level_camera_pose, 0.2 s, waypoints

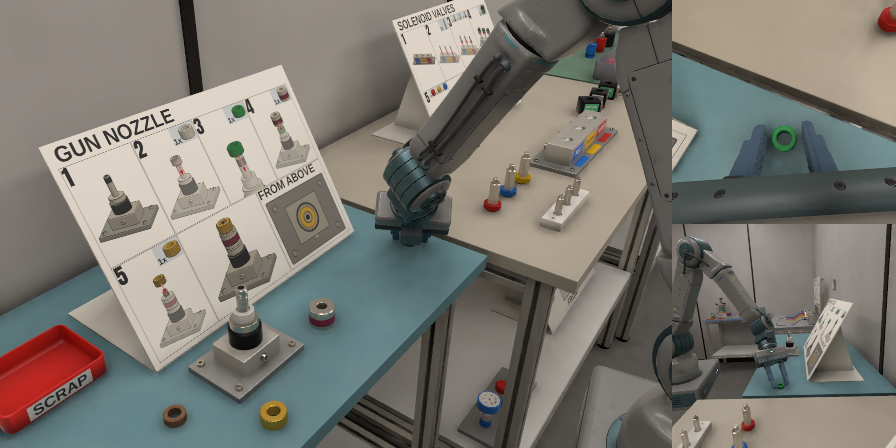R 124 527 862, 8 77 63, 99 1 -14, 35. Camera 547, 0 51 86, 100 0 0
R531632465508577563599501486035

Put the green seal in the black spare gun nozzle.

R531632465508577563599501486000
